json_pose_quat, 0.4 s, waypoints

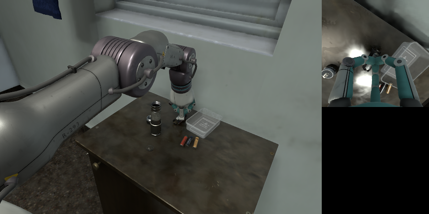R 623 -107 624, 25 -5 -97, -30 -95 -3, 0, tips 0 -6 111, 4 2 112, -6 3 111. Camera 58 -216 1060, 77 26 -58, 33 -94 2
{"arm": {"position": [0.623, -0.107, 0.624], "rotation": [0.005, 0.980, -0.152, 0.130], "gripper": 0.000, "thumb": [0.000, -0.006, 0.111], "index": [0.004, 0.002, 0.112], "middle": [-0.006, 0.003, 0.111]}}

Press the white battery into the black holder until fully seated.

{"arm": {"position": [0.621, -0.106, 0.613], "rotation": [0.006, 0.980, -0.153, 0.129], "gripper": 0.014, "thumb": [0.000, 0.008, 0.098], "index": [-0.016, -0.009, 0.091], "middle": [0.013, -0.008, 0.091]}}
